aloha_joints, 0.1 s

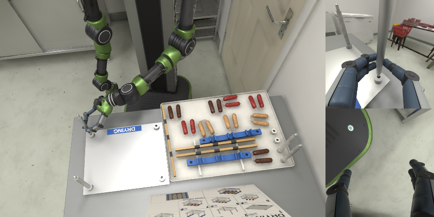R joints 38 -4 28 -1 -54 -1, 146 -273 412, 14 -10 -99, 81 -57 17, 126, tips 0 -75 146, 12 74 147, -12 74 147. L joints -35 3 86 71 -38 25, 560 -173 873, 84 -48 -27, -50 -87 -1, 10, tips 0 14 145, 12 -13 146, -12 -13 147. Torso joints 607. Base. Camera 959 277 1820, -49 -13 -87, -15 99 -6
[-0.603, 0.047, 1.509, 1.242, -0.658, 0.428, 0.08, 0.000, 0.014, 0.145, 0.012, -0.013, 0.146, -0.012, -0.013, 0.147, 0.656, -0.071, 0.487, -0.024, -0.943, -0.025, 1.00, 0.000, -0.075, 0.146, 0.012, 0.074, 0.147, -0.012, 0.074, 0.147, 0.607, 0.000, 0.000, 0.000]

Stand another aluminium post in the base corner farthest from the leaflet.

[-0.606, 0.050, 1.492, 1.249, -0.652, 0.414, 0.00, 0.000, 0.003, 0.141, 0.012, -0.003, 0.142, -0.012, -0.002, 0.142, 0.656, -0.071, 0.487, -0.024, -0.943, -0.025, 1.00, 0.000, -0.075, 0.146, 0.012, 0.074, 0.147, -0.012, 0.074, 0.147, 0.607, 0.000, 0.000, 0.000]
